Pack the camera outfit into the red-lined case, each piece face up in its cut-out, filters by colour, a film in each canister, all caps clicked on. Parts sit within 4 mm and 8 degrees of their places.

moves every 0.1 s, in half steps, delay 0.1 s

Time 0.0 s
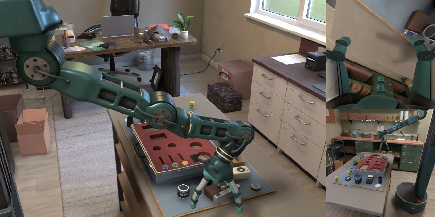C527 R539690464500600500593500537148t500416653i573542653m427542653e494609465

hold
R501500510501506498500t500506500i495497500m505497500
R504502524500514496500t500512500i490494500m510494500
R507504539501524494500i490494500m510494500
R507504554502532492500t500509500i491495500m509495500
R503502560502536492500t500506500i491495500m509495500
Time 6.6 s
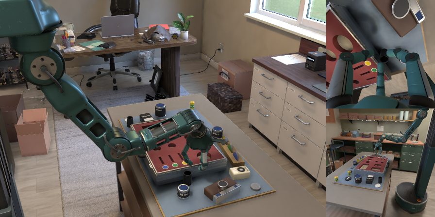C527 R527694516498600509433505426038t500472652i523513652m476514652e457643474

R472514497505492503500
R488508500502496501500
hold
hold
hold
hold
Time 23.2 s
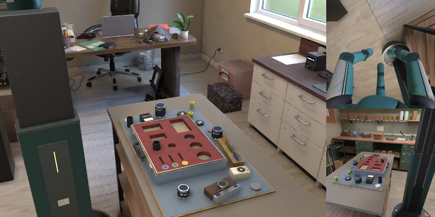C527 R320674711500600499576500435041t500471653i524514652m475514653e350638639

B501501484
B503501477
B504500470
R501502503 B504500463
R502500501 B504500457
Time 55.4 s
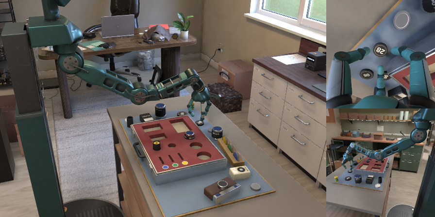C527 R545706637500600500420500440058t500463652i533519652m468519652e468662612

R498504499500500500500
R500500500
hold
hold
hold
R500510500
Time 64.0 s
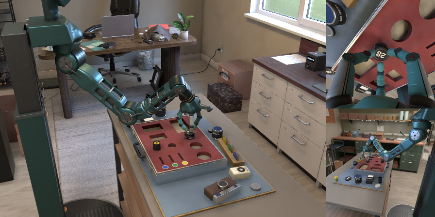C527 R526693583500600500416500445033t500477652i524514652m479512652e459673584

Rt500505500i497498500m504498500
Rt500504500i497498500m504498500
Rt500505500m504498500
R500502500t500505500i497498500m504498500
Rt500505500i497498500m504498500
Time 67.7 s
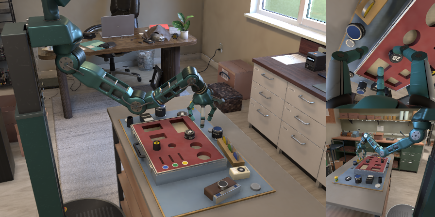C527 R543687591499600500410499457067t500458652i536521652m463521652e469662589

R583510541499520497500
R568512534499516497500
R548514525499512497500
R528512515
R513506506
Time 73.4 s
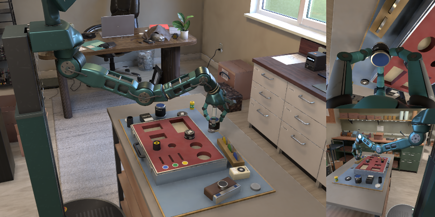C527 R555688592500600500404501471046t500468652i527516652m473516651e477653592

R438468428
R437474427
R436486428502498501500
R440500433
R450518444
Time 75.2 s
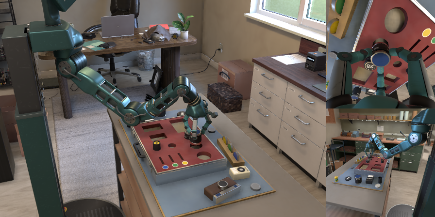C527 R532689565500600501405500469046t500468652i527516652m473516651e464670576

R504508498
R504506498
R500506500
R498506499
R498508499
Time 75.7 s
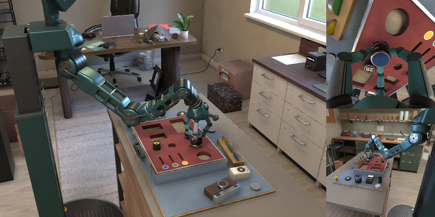C527 R532692565499600500405499468046t500468652i527516652m473516651e464670576

R499514502
R499518502
R499520502
R500518500
hold
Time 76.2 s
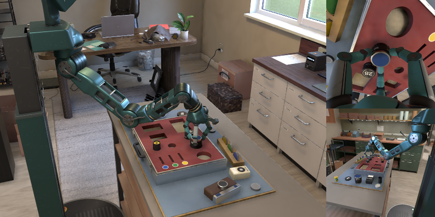C527 R532696565499600500405499468046t500468652i527516652m473516651e462672577

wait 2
R499500502t500509497i487493495m512493495
Rt500503499i496498499m504498499
Rt500499500i501500500m499500500
R500500500t500499500m499501500
Rt500498500i501501500m498501500
Rt500498500i502501500m498501500
Rt500497500i503502500m497501500
Ri503502500
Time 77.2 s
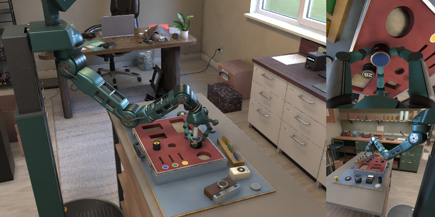C527 R532697565499600500405499468054t500464652i530517652m470517652e462672577

Rt500498500m498501500
Ri502501500m498501500
hold
Rt500499500
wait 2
R500488500
R499472502
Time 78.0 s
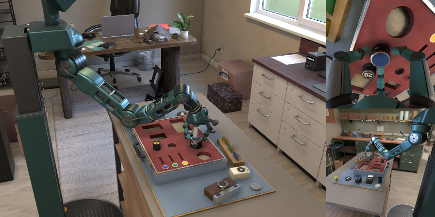C527 R532697565499600500405499468060t500462652i533519652m467519652e462672577

R505454508
R514442520500498500500
R526446539500496500500
R536458557500494500500
R544478574500492500500
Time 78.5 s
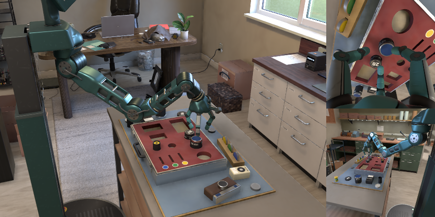C527 R536685571499600500406500467060t500462652i533519652m467519652e467666578

R549494586501492498500
R548502590501492498500
R546504591499492497500
R543504591498492499500
R540508592500494500500
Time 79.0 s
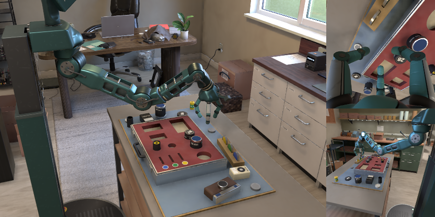C527 R549684594500600500409500460060t500462652i533519652m467519652e474658590

R535518589501494498500
R530532581
R523552566501496498500
R517570545
R510576527
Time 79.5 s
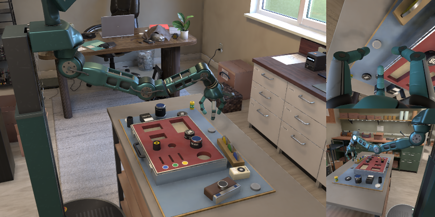C527 R557693615499600500410500455060t500462652i533519652m467519652e478651602

R503572514
R501554505
R500532500
R500514500
hold
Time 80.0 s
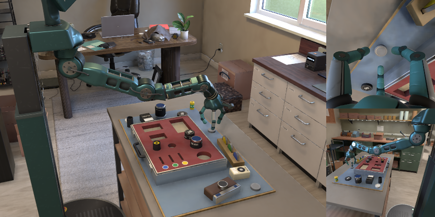C527 R558707618500600500411500455060t500462652i533519652m467519652e476653604

hold
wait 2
R501512498498498499500t500504500i496498500m503498500
R501524498
R500526500
R500524500t500505499i492496498m507496498
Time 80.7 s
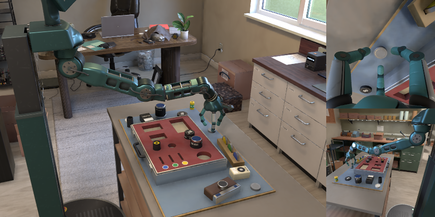C527 R558710617500600500411500455055t500465652i531518652m469518652e476654604

R500520500t500501501i499500501m501500501
R500514500t500504499i494496498m506497499
R500506500t500498501i503502501m498501501
Rm498501501
hold
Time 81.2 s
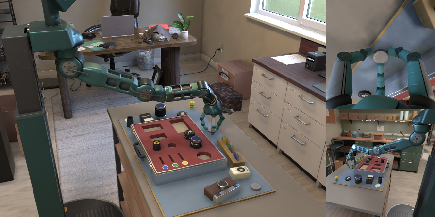C527 R558714617500600500411500455044t500468652i526515651m474515651e476654604

hold
hold
Rt500505500i496498500m504498500
hold
R500502500t500505500
Rt500505500i496498500m504498500
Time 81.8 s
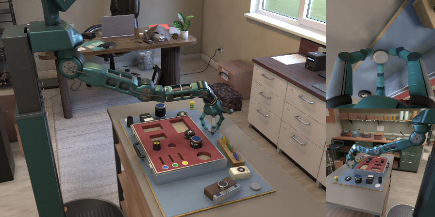C527 R558714617501600500411500455043t500470652i526515652m475515652e476654604

Rt500501500i498499500m501499500
Rt500504498i494497498m506497498
Rt500506498i493496497m508496497
hold
hold
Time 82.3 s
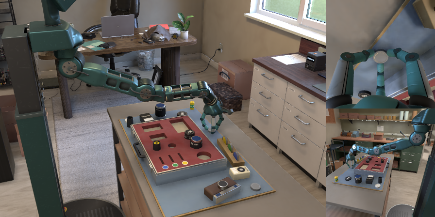C527 R558714617500600500411500455035t500474652i523513651m478513651e476654604

Rt500504499
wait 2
R500498500
R500490500e502488501
R500478500e502476501
R499466502e502464501
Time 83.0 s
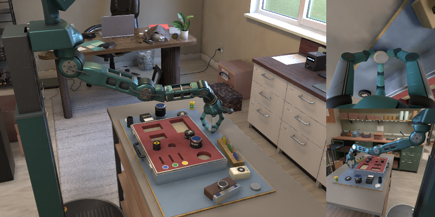C527 R558713617500600500411500455035t500474652i523513651m478513651e476653604

R499458502e502458501
R500450500e502454501
R500444500e500454500
R500446500e500454500
R499450502e500454500
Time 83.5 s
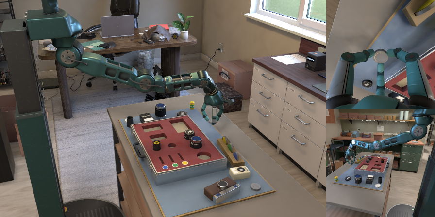C527 R558700617501600500411500455035t500474652i523513651m478513651e476642604

R499454502e500454500
R500454500e500454500
R500454500e500454500
R500456500e500454500
R500454500e500454500
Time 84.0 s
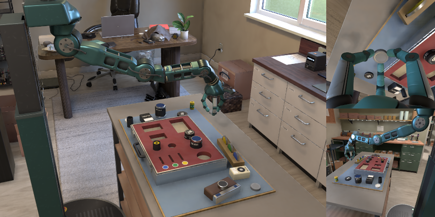C527 R558687617501600500411500455035t500474652i523513651m478513651e476629604

R500456500e500454500
R500454500e500454500
R500456500e500456500
R500456500e500456500
R500456500e500456500
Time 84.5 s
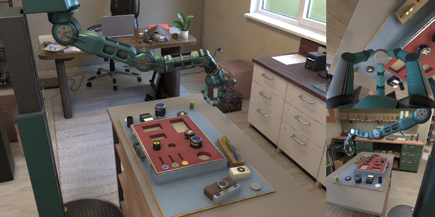C527 R558675617501600500411500455035t500474652i523513651m478513651e476617604

R500458500e500456500
R497462501e500458500
R499470502e500456500
R500480500e502468501
hold
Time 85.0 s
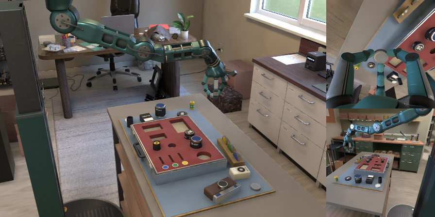C527 R558665617501600500411500455035t500474652i523513651m478513651e476605604

R500498500
hold
hold
hold
R489502491
R476506481
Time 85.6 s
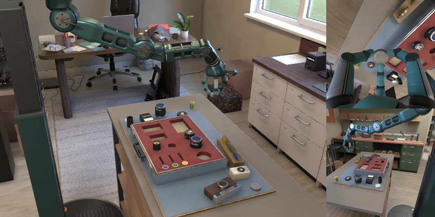C527 R558665617501600500411500455035t500474652i523513651m478513651e476604604

R457514467
R442516453
R426522444
R419524437
R418524434499498502500
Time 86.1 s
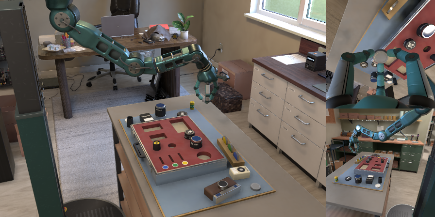C527 R546668607501600500411501455035t500474652i523513651m478513651e464623598

R420524435
R420524435
R418526434
R418526434
R417526436500498500500
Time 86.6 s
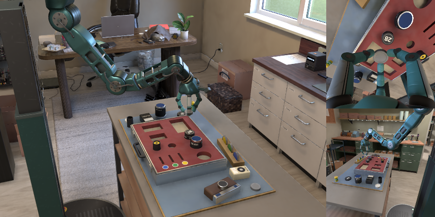C527 R521676588501600500411501454035t500474652i523513651m478513651e442642589

R418524434
R420526435
R420528435
R421528438
R430528446
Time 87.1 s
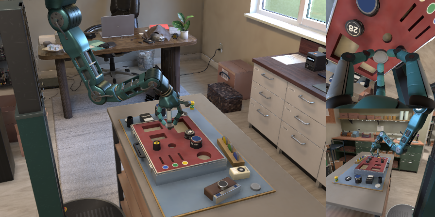C527 R499683570502600500412501453035t500474652i523513651m478513651e424650586

R442528453
R460522466t500505498i496497499m506497499
R475516480
R489508491
hold
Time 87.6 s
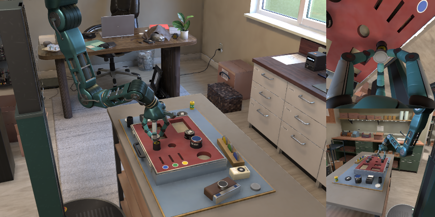C527 R487689561501600500412501453035t500475652i523513652m478513652e417652586

hold
hold
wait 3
R503504499500498500500
R507508497
R509510496
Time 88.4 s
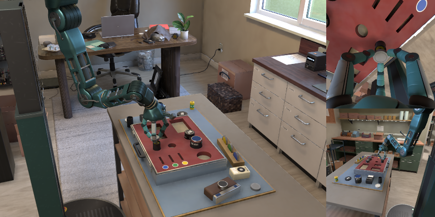C527 R487689560501600499412501453035t500475652i523513652m478513652e417652586

R509508496
R507508497i495497498m507497497
R503506499
R500508500
R499512502
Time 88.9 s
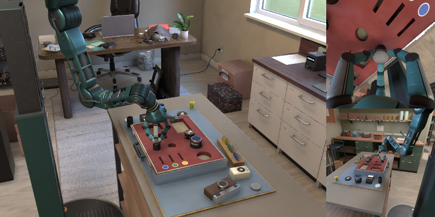C527 R489692560501600500412501452035t500475652i523513652m478513652e419651585

R499512502
R500508500m506498498
Rm506498498
Rt500503499i496497499m505498498
Ri497498499m504499498
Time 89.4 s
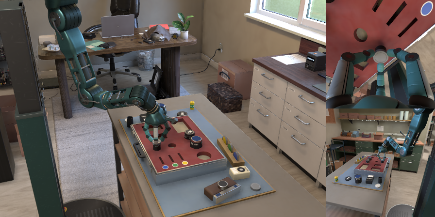C527 R489694560501600500412501452035t500474652i523513652m478513652e418651585

Rm504499498
Rt500503499m504499499
Rm505499499
Rt500502499i498498499m503499499
Rt500501500i499499500m501500500
R500496500502500501500t500499500i501500500m499500500
R500484500t500499500i501501500m499501500
R500472500t500498500i502501500m498501500
R499478502t500497500i502501500m498501500
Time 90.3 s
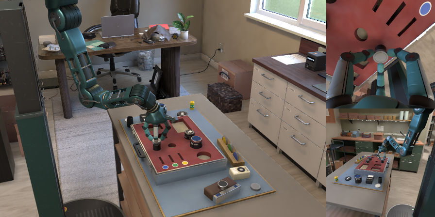C527 R489692560501600500412501452038t500473652i524514652m476514652e419651585

Rt500498500i502501500
Rt500498500i502501500m498501500
Rt500498500
Rt500502500i498499500m502499500
R500502500t500504500i496498500m504498500
R500504500
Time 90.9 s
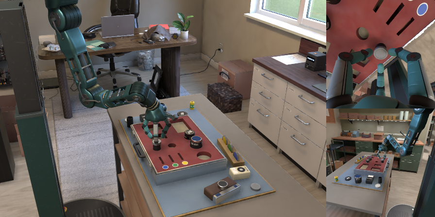C527 R489690560500600500412501452042t500471652i526515652m475515652e419651584

Rt500504500i496498500m504498500
R500502500t500504500i496498500m504498500
Rt500504500i496498500
Rt500504500i496498500m504498500
Rt500504500i496498500m504498500
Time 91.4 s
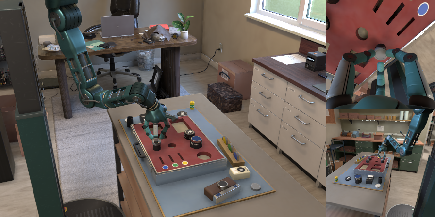C527 R489691560500600500412500452028t500478652i519511652m480511652e419651584

R500500500t500504500i496498500m504498500
R500502500t500504500i496498500m504498500
Rt500504500i496498500m504498500
Rt500504500i496498500m504498500
Rt500504500i496498500m504498500
